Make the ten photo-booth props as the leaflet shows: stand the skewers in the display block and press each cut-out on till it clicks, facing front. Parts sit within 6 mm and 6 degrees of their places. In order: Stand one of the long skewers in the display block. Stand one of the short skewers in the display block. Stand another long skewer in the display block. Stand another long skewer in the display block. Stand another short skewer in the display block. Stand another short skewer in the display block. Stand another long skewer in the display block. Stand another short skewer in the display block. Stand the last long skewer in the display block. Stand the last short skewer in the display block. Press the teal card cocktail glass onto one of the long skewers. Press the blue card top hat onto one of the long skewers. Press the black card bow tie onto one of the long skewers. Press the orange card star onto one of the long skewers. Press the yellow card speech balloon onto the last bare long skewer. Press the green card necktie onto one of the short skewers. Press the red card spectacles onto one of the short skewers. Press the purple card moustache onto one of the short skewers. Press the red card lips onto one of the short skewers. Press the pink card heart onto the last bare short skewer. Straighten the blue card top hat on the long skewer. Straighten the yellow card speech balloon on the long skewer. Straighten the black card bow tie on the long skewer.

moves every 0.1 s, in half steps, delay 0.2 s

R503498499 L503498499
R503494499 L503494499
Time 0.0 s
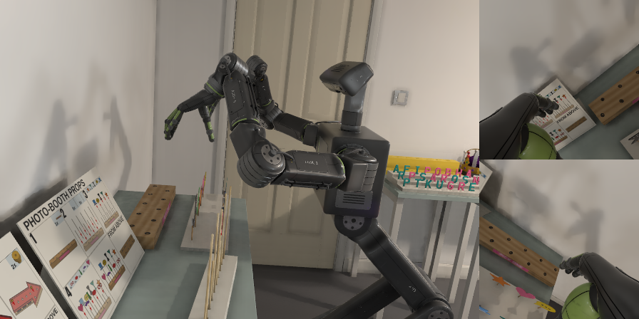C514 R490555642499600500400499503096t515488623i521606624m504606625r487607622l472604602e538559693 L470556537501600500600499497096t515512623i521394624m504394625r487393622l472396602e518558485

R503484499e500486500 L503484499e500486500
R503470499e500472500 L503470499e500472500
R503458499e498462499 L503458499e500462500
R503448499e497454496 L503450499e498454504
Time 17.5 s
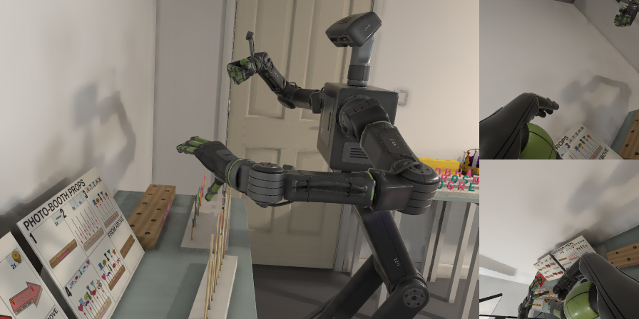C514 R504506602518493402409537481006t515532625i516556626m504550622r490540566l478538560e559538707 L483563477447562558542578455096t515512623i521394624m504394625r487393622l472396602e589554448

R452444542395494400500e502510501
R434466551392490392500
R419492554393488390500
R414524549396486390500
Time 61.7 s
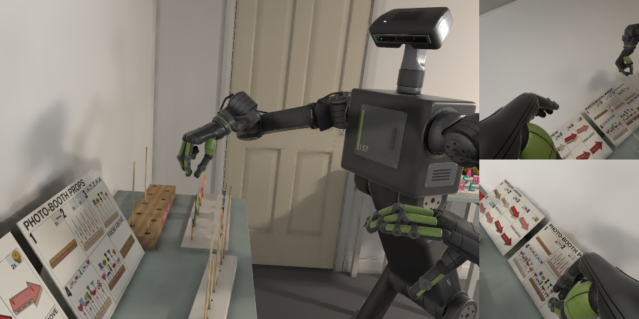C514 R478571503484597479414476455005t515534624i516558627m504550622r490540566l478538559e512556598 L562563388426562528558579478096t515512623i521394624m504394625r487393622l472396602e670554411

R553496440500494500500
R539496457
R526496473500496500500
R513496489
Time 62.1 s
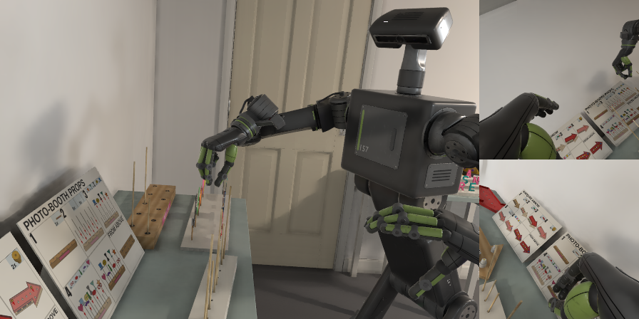C514 R490570489485597479416477451005t515534624i516558627m504550622r490540566l478538559e510557583 L562563388426562528558579478096t515512623i521394624m504394625r487393622l472396602e670554411

R504498500
hold
hold
hold
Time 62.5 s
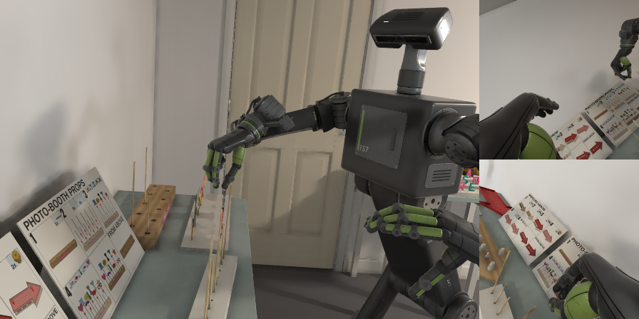C514 R495570484486597479417477449005t515534624i516558627m504550622r490540566l478538559e510557578 L562563388426562528558579478096t515512623i521394624m504394625r487393622l472396602e670554411

hold
hold
R500498504
hold
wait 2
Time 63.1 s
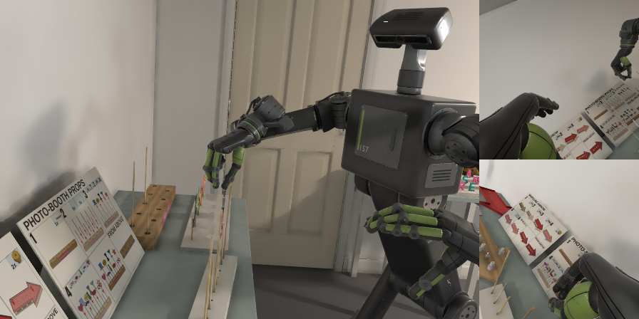C514 R495570484486597479417477449005t515534624i516558627m504550622r490540566l478538559e510557579 L562563388426562528558579478096t515512623i521394624m504394625r487393622l472396602e670554411

R508514498
R513530493
R514540491e506516492
R511542492
R509540496500500500500
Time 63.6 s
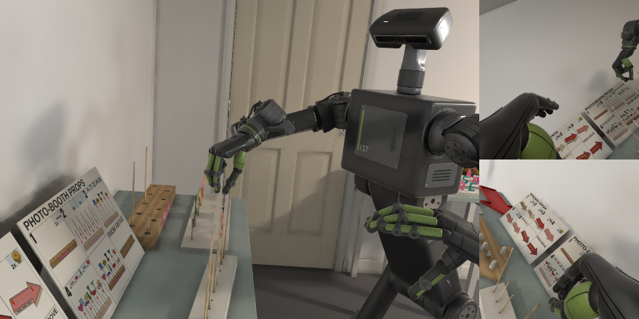C514 R496574483486597479417477449005t515534624i516558627m504550622r490540566l478538559e511559578 L562563388426562528558579478096t515512623i521394624m504394625r487393622l472396602e670554411

R504534500
R503530504
R504526505
R507522504
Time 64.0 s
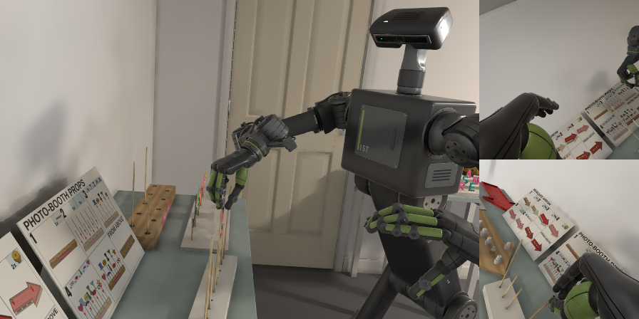C514 R498582481486597479417477449005t515534624i516558627m504550622r490540566l478538559e512563578 L562563388426562528558579478096t515512623i521394624m504394625r487393622l472396602e670554411

R508518502
R504510502
hold
R501498503
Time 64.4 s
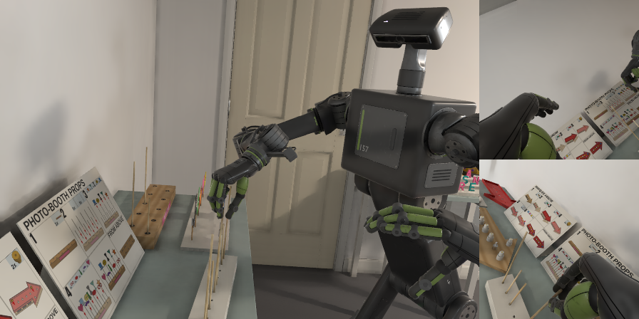C514 R499588481486597479417477449005t515534624i516558627m504550622r490540566l478538559e514567579 L562563388426562528558579478096t515512623i521394624m504394625r487393622l472396602e670554411

hold
Rt500502500
Rt501507498
Rt501507498
Rt501507498
Rt501506498
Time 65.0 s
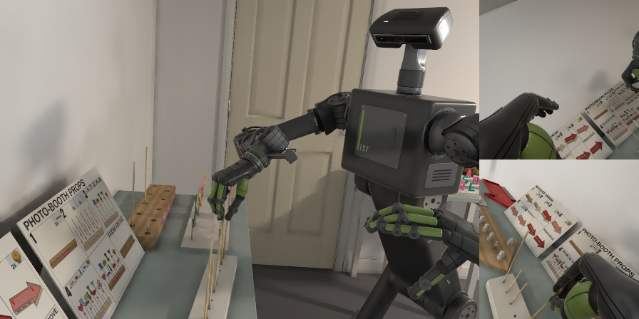C514 R499589481486597479417477449001t515538624i516558627m504550622r490540566l478538559e514567579 L562563388426562528558579478096t515512623i521394624m504394625r487393622l472396602e670554411

Rt501506498
Rt501506498
Rt500506498m500499500
hold
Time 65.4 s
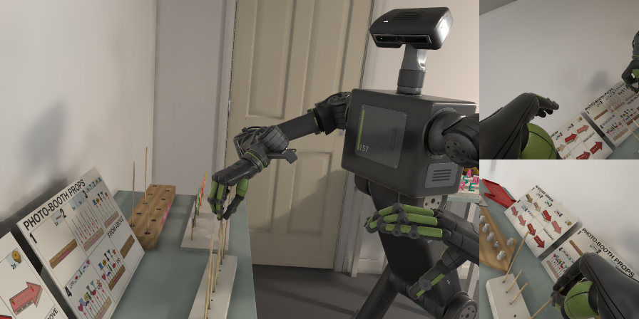C514 R499589481486597479417477449000t517544622i516559627m504551622r490540566l478538559e514567579 L562563388426562528558579478096t515512623i521394624m504394625r487393622l472396602e670554411

Rt499503499
hold
hold
R497486505
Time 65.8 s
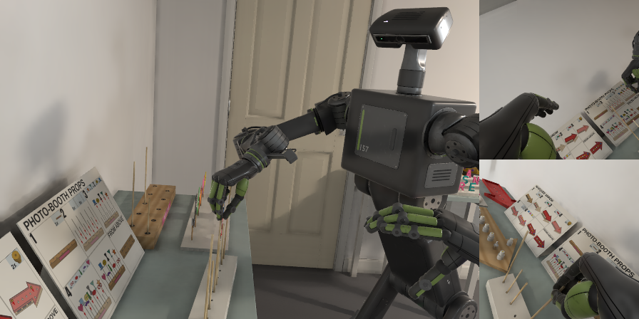C514 R499589481486597479417477449000t517546621i516560627m504550622r490540566l478538559e514567579 L562563388426562528558579478096t515512623i521394624m504394625r487393622l472396602e670554411

R494470506
R494450506
R496434507500502500500e484460487
R498416504
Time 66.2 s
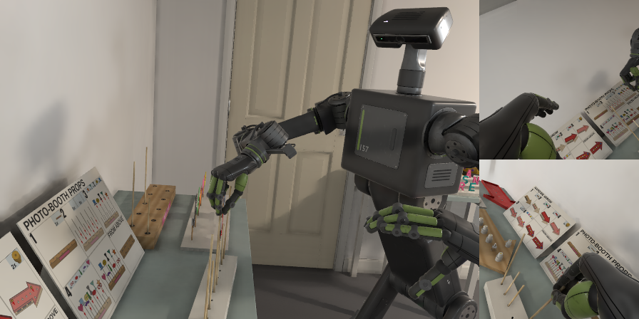C514 R498586482486597479417477449000t516546621i516560627m504550622r490540566l478538559e513565579 L562563388426562528558579478096t515512623i521394624m504394625r487393622l472396602e670554411

R499402502500504500500
R500396504
R499394506500504500500
R498394508500504500500
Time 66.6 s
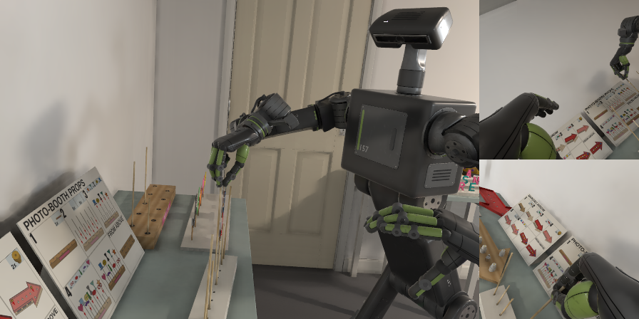C514 R497566482485597479416477451000t516546621i516560627m504550622r490540566l478538559e510556575 L562563388426562528558579478096t515512623i521394624m504394625r487393622l472396602e670554411

R494394511500504500500e490432481
R491394516500504500500
R489396521500504500500
R483402532500504500500
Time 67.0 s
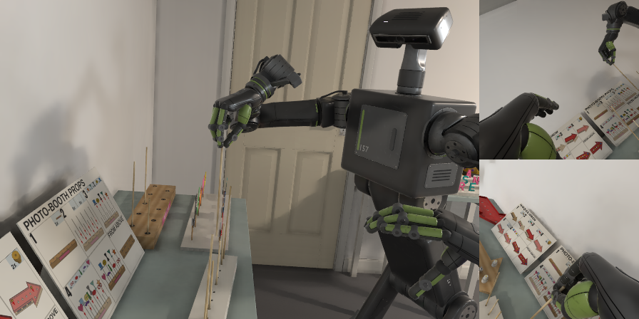C514 R496543484485597480415477453000t516546621i516560627m504550622r490540566l478538559e507543570 L562563388426562528558579478096t515512623i521394624m504394625r487393622l472396602e670554411

R474410545500504500500e499436522
R465422561498504499500e500440546
R459434571498504499500e502458551
R453452579e503482558
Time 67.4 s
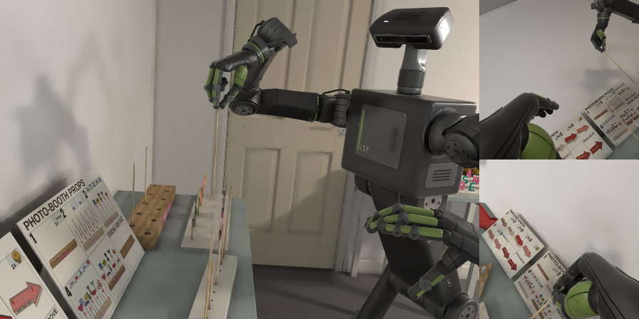C514 R492522491484597480413477456000t516546621i516560627m504550622r490540566l478538559e506529571 L562563388426562528558579478096t515512623i521394624m504394625r487393622l472396602e670554411

R450468584499504502500
R447480590
R447490590500504500500
R447498590500504500500
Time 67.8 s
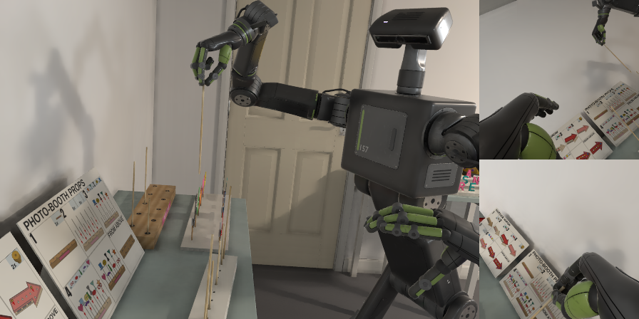C514 R481513508484597480412477458000t516546621i516560627m504550622r490540566l478538559e507524584 L562563389426562528558579478096t515512623i521394624m504394625r487393622l472396602e670554411

R446504591500504500500
R446510591500504500500
R447512590500504500500
R448516588500504500500
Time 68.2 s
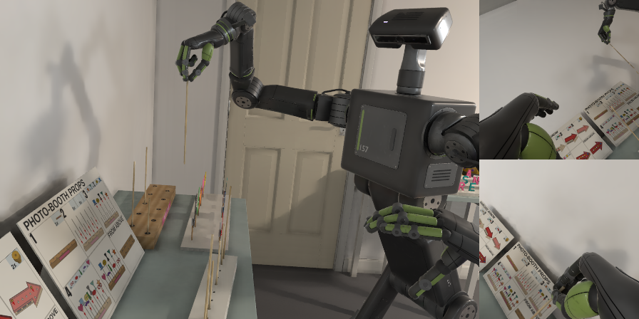C514 R470513525484597481411477460000t516546621i516560627m504550622r490540566l478538559e509527598 L562563389426562528558579478096t515512623i521394624m504394625r487393622l472396602e670554411

R448516588499504502500
R448520588499504502500e523514551
R450522589500504500500e520516543
R450526589500504500500
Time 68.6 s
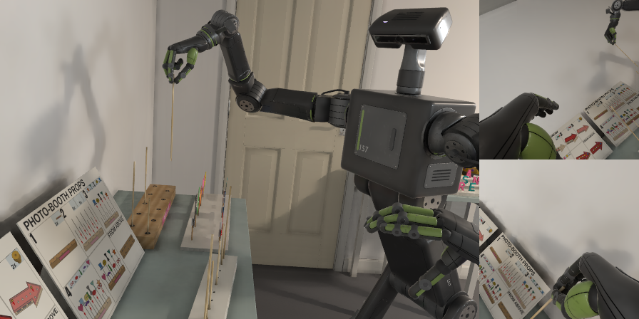C514 R457517547483597481410476463000t516546621i516560627m504550622r490540566l478538559e513531610 L562563389426562528558579478096t515512623i521394624m504394625r487393622l472396602e670554411

R449530586500504500500
R449530586500504500500
R450534584499504502500
R454540582499506502500
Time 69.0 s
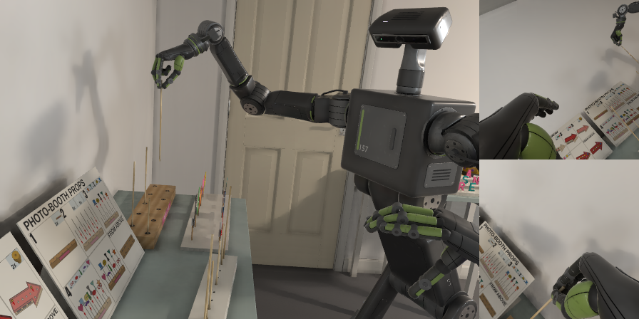C514 R445524565483597481409477466000t516546621i516560627m504550622r490540566l478538559e518534618 L562563389426562528558579478096t515512623i521394624m504394625r487393622l472396602e670554411

R455546580
R458552575502504501500
R460560570502504501500
R468574555500504500500
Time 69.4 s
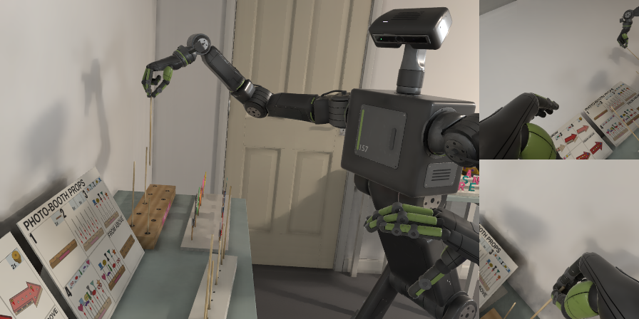C514 R434533583482597481408477469000t516546621i516560627m504550622r490540566l478538559e521537623 L562563389426562528558579478096t515512623i521394624m504394625r487393622l472396602e670554411

R478584541499504502500
R489586526499504502500
R497578514500504500500
R502560505
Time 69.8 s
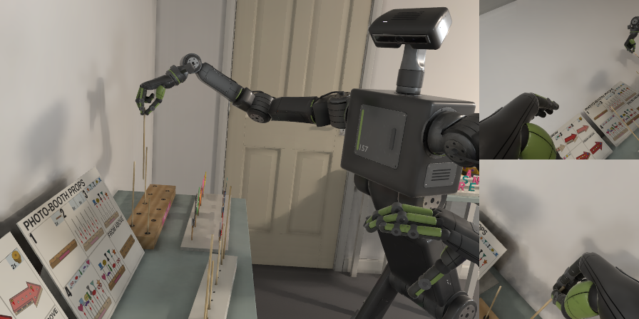C514 R427548593481597482407477471000t516546621i516560627m504550622r490540566l478538559e524542626 L561563389427562528558579478096t515512623i521394624m504394625r487393622l472396602e670554411

R502538501
R503516499
hold
hold
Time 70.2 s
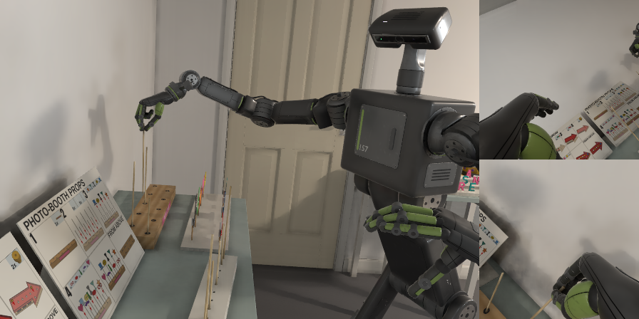C514 R427563595481597482407477472000t516546621i516560627m504550622r490540566l478538559e527547629 L561563389427562528558579478096t515512623i521394624m504394625r487393622l472396602e670554411

hold
R502498501
hold
R501498498
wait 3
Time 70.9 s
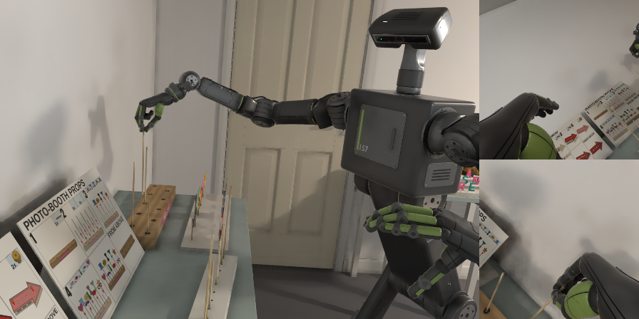C514 R427563595481597482407477472000t516546621i516560627m504550622r490540566l478538559e527547629 L561563389426562528558579478096t515512623i521394624m504394625r487393622l472396602e670554411

R499514497
R495532493499500502500
R494544490e500508500
R495546493
R497538496
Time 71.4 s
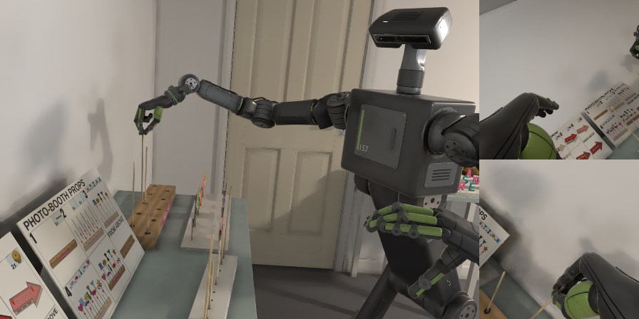C514 R426565594481597482407477473000t516546621i516560627m504550622r490540566l478538559e527548629 L562563389426562528558579478096t515512623i521394624m504394625r487393622l472396602e670554411

R501530498
R502516501
hold
hold
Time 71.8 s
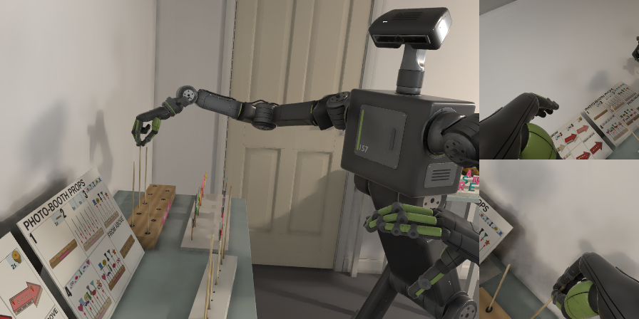C514 R425575592481596482407476473000t516546621i516560627m504550622r490540566l478538559e528550629 L561563389426562528558579478096t515512623i521394624m504394625r487393622l472396602e670554411

hold
R503506499
R501516498
R500522500
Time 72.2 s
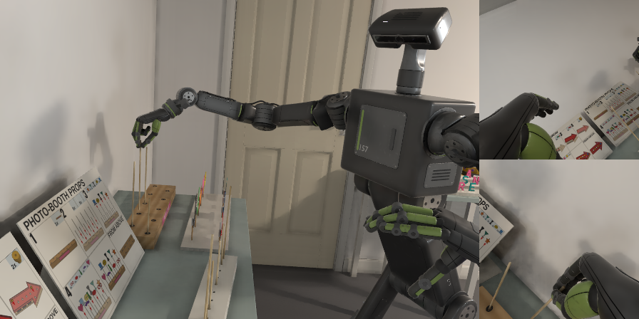C514 R425576592481596482407476473000t516546621i516560627m504550622r490540566l478538559e528551629 L561563389427562528558579478096t515512623i521394624m504394625r487393622l472396602e670554411

R502524501
R502526501
R502524501
R504524502
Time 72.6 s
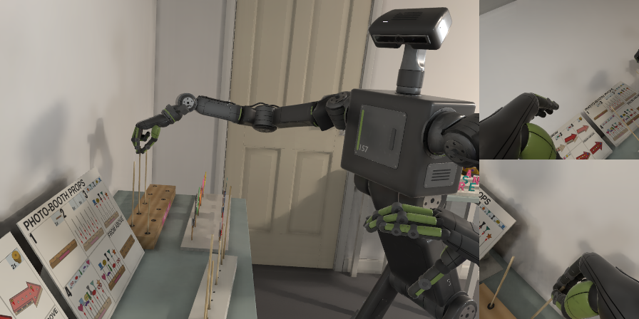C514 R424582592481596482407476473000t516546621i516560627m504550622r490540566l478538559e528552629 L561563389427562528558579478096t515512623i521394624m504394625r487393622l472396602e670554411

R504520502
R502510501
hold
hold
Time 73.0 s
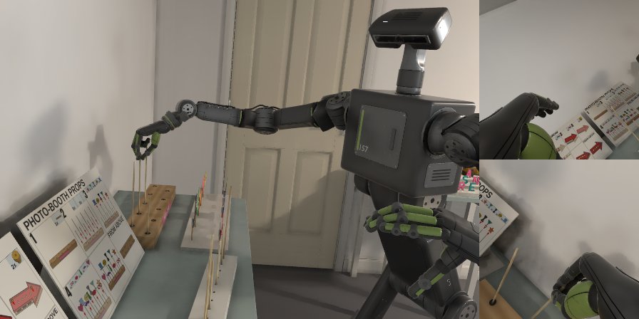C514 R425587592481596482407476473000t516546621i516560627m504550622r490540566l478538559e529554629 L561563389426562528558579478096t515512623i521394624m504394625r487393622l472396602e670554411

hold
Rt499494502i500499500m500502501
Rt500494502i500499500m500503502
Rt500493502i500499500
Rt500495501i500500499
Rt499496501i500501500
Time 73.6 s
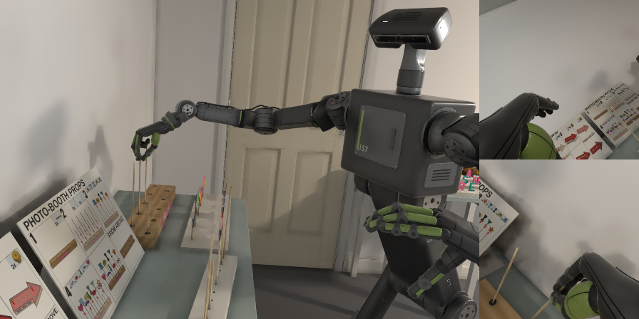C514 R425587592481596482407476473000t516544622i516560627m504551622r490540566l478538559e529554629 L561563389426562528558579478096t515512623i521394624m504394625r487393622l472396602e670554411

Rt499495501i500501500
Rt499497501m500499500
hold
hold
R502480501
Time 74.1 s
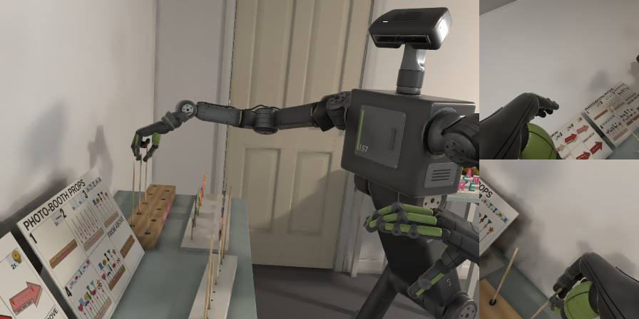C514 R424587592481596482407476473006t515535624i516560627m504553624r490540566l478538559e529554629 L561563389426562528558579478096t515512623i521394624m504394625r487393622l472396602e670554411

R502462501
R502456501
R502464501
R504478502
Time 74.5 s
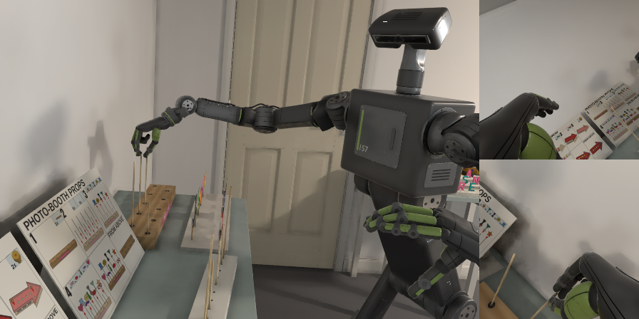C514 R424582592481596481407476473006t515535624i516559627m504552624r490540566l478538559e528553629 L561563389427562528558579478096t515512623i521394624m504394625r487393622l472396602e670554411

hold
R502498501
hold
Rt500501500i500495499m501491488
R502496501t500503500i500496499m502488461
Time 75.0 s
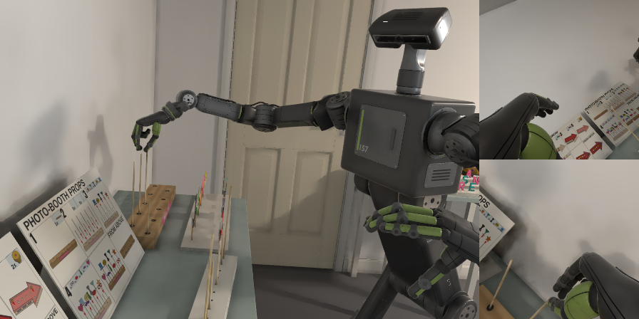C514 R425578592481596482407476473006t515535624i516559627m504552624r490540566l478538559e528552629 L561563389427562528558579478096t515512623i521394624m504394625r487393622l472396602e670554411

R502492501m503493454
Rm501501470
Rm500502488
Rm500501496
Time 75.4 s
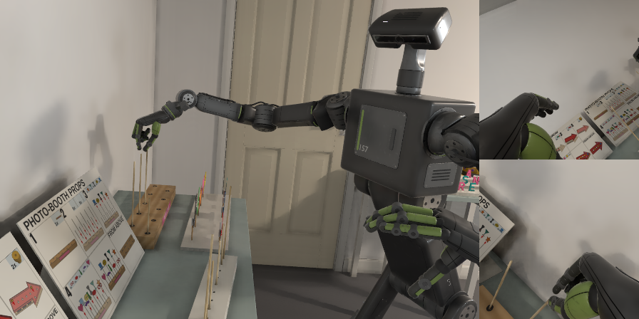C514 R424578592481596482407476473000t515537625i516555626m506541581r490540566l478538559e528551629 L561563389426562528558579478096t515512623i521394624m504394625r487393622l472396602e670554411

hold
Rt500494500m499495502
Rm499500506
Rm499501507
Rm500502508
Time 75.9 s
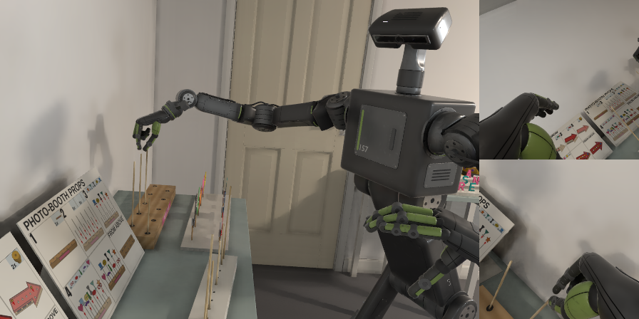C514 R424578592481596482407476473000t515536624i516555626m506540577r490540566l478538559e528551629 L561563389427562528558579478096t515512623i521394624m504394625r487393622l472396602e670554411

hold
Rm500499505
Rm500499505
Rm500499505
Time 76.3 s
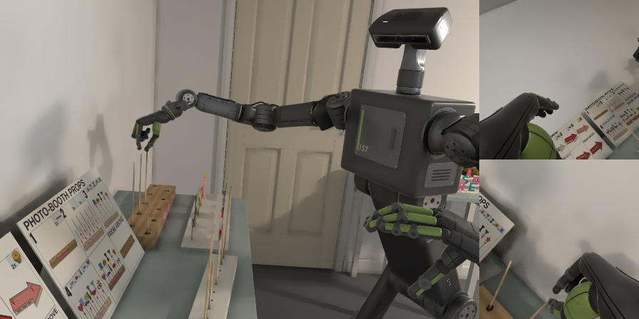C514 R424578592481596482407476473001t515532624i516556626m506542586r490540566l478538559e528551629 L561563389426562528558579478096t515512623i521394624m504394625r487393622l472396602e670554411

Rm500499505
Rm500499505
Rm500500505
Rm500500505
Rm500500505
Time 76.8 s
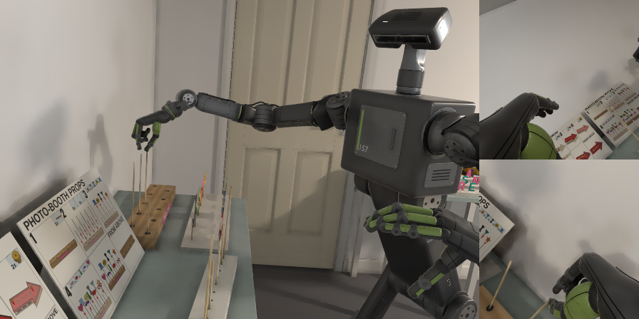C514 R424578592481596482407476473001t515532624i516556626m506540595r490540566l478538559e528551629 L561563389426562528558579478096t515512623i521394624m504394625r487393622l472396602e670554411

R504496497m500500505
R513494484m500501505
R526494469m500501505
R541496449m500501505
R551500430m499501505
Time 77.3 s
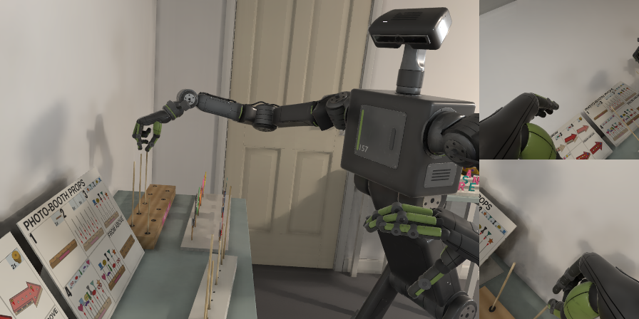C514 R426577590481596482407476473001t515532624i516556626m506541602r490540566l478538559e528551629 L561563389427562528558578478096t515512623i521394624m504394625r487393622l472396602e670554411

R560504419m499501505
R564508414m500502505
R564510414m500502505
R562510413m501503505
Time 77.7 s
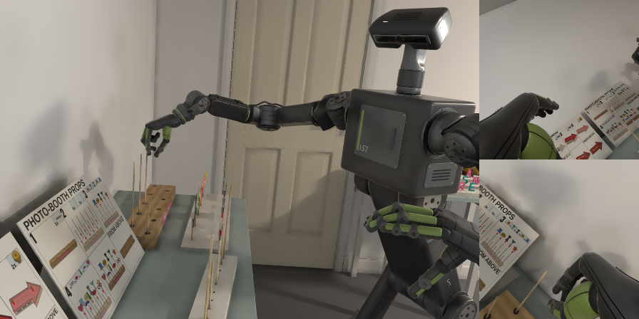C514 R436578576480596482407476473001t515532624i517555626m505542608r490540566l478538559e531552632 L562563389426562528558579478096t515512623i521394624m504394625r487393622l472396602e670554411

R562512413m501504506e489516483
R562512413501500498500m500504505
R562512415m500504505
R564514414500500500500m499504505
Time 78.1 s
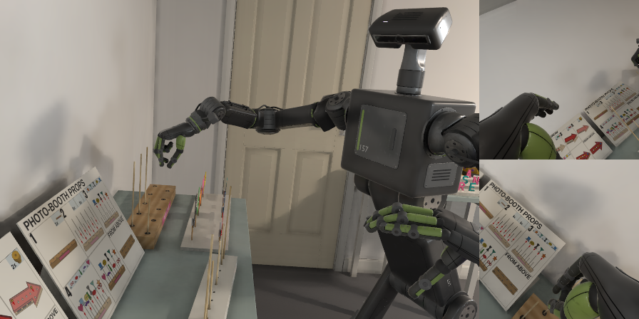C514 R451581555480596482407476473002t515532624i517555626m505543613r490540566l478538559e531555631 L562563389427562528558579478096t515512623i521394624m504394625r487393622l472396602e670554411

R564516414m499503505
R563514416
R562514415m500501501
R562516415e476534430
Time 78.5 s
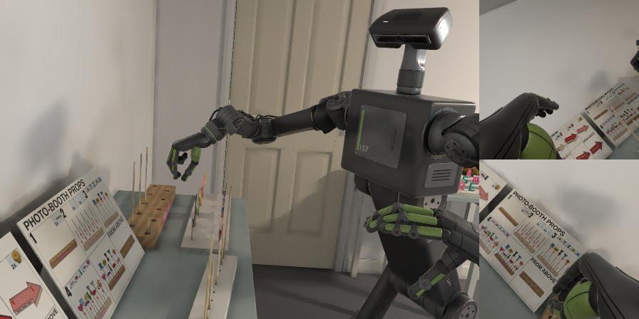C514 R465584535480596482407476473005t515532624i516556626m504547620r490540566l478538559e527562622 L562563389426562528558579478096t515512623i521394624m504394625r487393622l472396602e670554411

R563518416
R563516416
R563518416
R561520417503500499500
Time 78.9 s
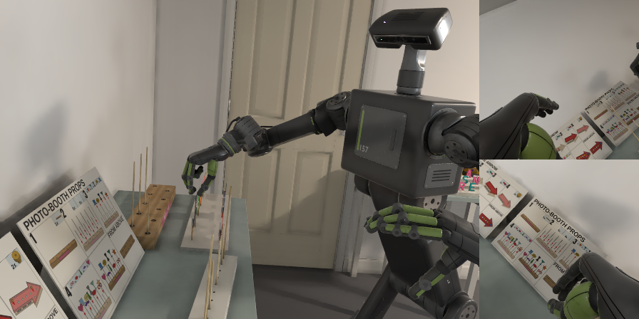C514 R479588516480596482407476473005t515532624i516556626m504548620r490540566l478538559e522570607 L562563388426562528558579478096t515512623i521394624m504394625r487393622l472396602e670554411

R556520426e496524418
R549520433e501518430
R537518452
R524514472
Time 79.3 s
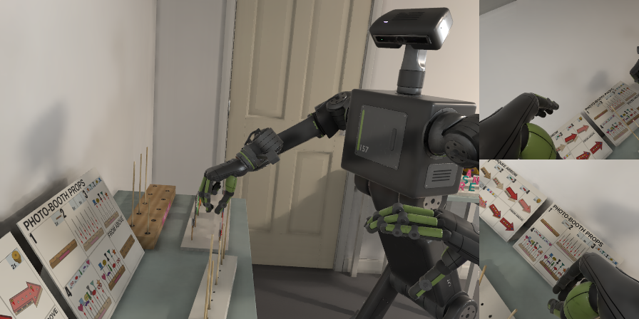C514 R490592500481597484407477473005t515532624i516556626m504548620r490540566l478538559e521578588 L562563388426562528558579478096t515512623i521394624m504394625r487393622l472396602e670554411

R513508489
hold
hold
hold
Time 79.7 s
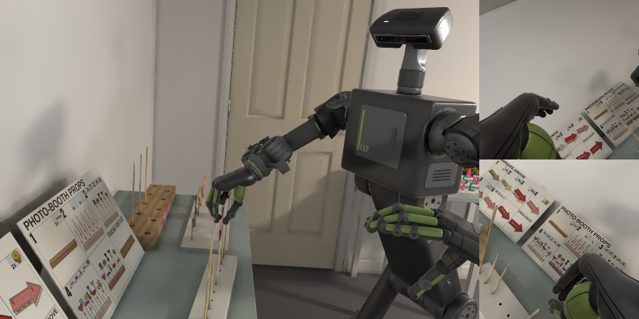C514 R496596492481597484407477473005t515532624i516556626m504548620r490540566l478538559e522580581 L562563388426562528558579478096t515512623i521394624m504394625r487393622l472396602e670554411

hold
hold
R500498504
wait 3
R502514501t500499500
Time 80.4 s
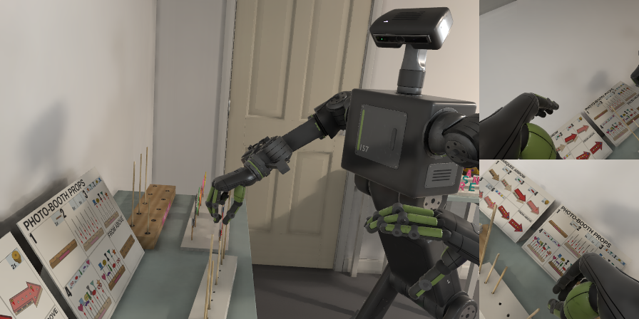C514 R496596492481597483407477473005t515532624i516556626m504548620r490540566l478538559e522580581 L562563388426562528558579478096t515512623i521394624m504394625r487393622l472396602e670554411

R505530498499498502500
R506540497
R504542500
R504540502
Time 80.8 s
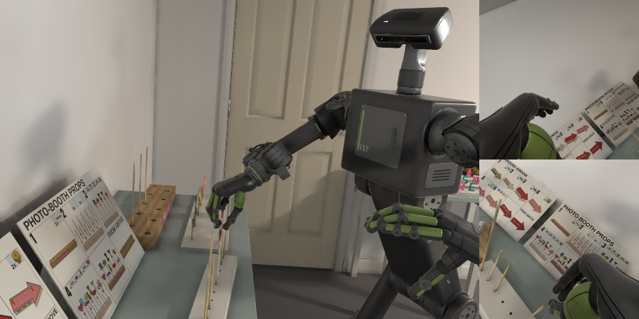C514 R496600492480597483407476472005t515531624i516556626m504548620r490540566l478538559e523582581 L562563388426562528558579478096t515512623i521394624m504394625r487393622l472396602e670554411

R504534502
R502526501
R504524500e504504502
R504522500
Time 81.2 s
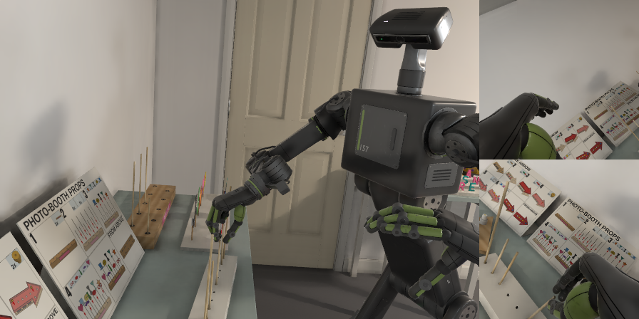C514 R497608491480597483407476472006t515531624i516556626m504548620r490540566l478538559e526585583 L562563388426562528558579478096t515512623i521394624m504394625r487393622l472396602e670554411

R504518500
hold
hold
R501498503
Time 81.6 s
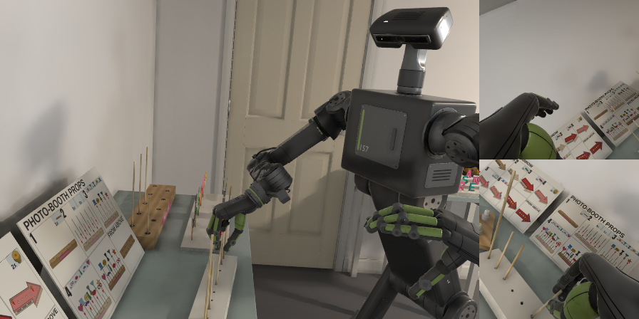C514 R498613491480597483407476472006t515531624i516556626m504548620r490540566l478538559e527587583 L562563388426562528558579478096t515512623i521394624m504394625r487393622l472396602e670554411

hold
Rt499501501
Rt500506499
Rt501507498
Rt501507498
Rt501506498
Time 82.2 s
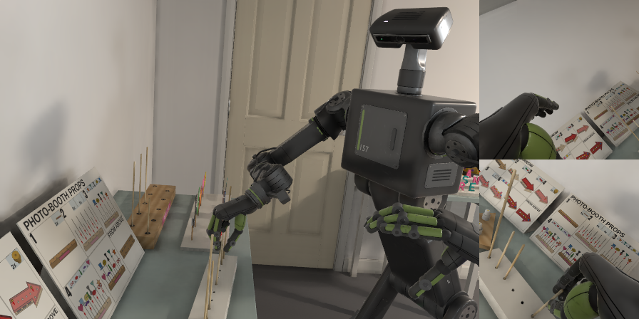C514 R498614491480597483407476472005t514532625i516556626m504548620r490540566l478538559e527587583 L562563388426562528558579478096t515512623i521394624m504394625r487393622l472396602e670554411

hold
Rt501504499
Rt500504499
hold
